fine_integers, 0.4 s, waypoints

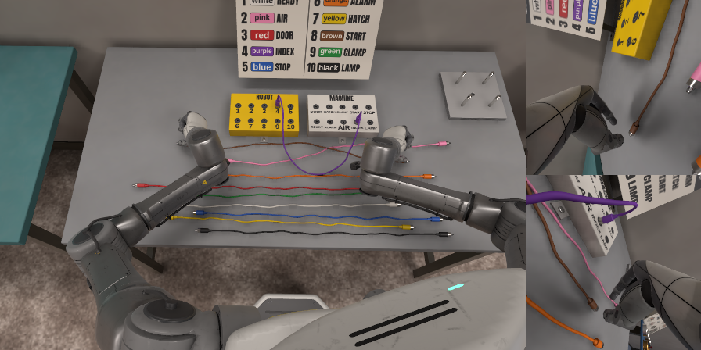R 609 -295 57, -8 -63 -77, 99 -14 0, 10, tips 16 32 134, 17 69 136, 7 47 80, -11 43 71. L 655 365 57, 8 64 -77, -99 14 0, 10, tips 16 -32 134, 16 -69 136, 7 -47 80, -11 -43 71. Base. Camera 107 113 1040, 40 1 -92, 2 -100 0
60939,-29544,5660,19605,17044,-6996,959,1553,3214,13407,1655,6927,13550,718,4660,7955,-1054,4311,7106,65482,36497,5700,-16758,19247,6120,975,1551,-3213,13427,1631,-6914,13561,664,-4701,8032,-1096,-4330,7091,0,0,0

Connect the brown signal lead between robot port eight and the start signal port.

60965,-29733,986,17247,15882,-8894,926,1558,3181,13435,1617,6913,13542,712,4667,7973,-1057,4380,7062,65636,36322,968,-15631,16998,8149,997,1567,-3215,13430,1691,-6901,13521,655,-4711,8052,-1097,-4367,7012,2,0,2
